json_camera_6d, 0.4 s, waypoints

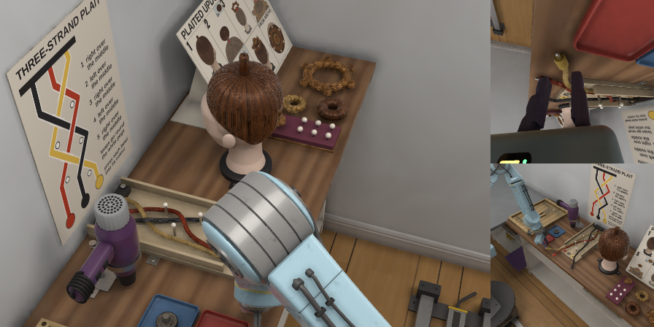R 12 258 1185, -8 40 91, -97 18 -16, 27. Camera 1056, -1 -72 -69
{"arm": {"position": [0.012, 0.258, 1.185], "rotation": [0.230, 0.898, -0.376, -0.970, 0.180, -0.162], "gripper": 0.027}}

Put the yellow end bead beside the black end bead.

{"arm": {"position": [0.012, 0.276, 1.211], "rotation": [0.229, 0.898, -0.376, -0.970, 0.180, -0.162], "gripper": 0.027}}
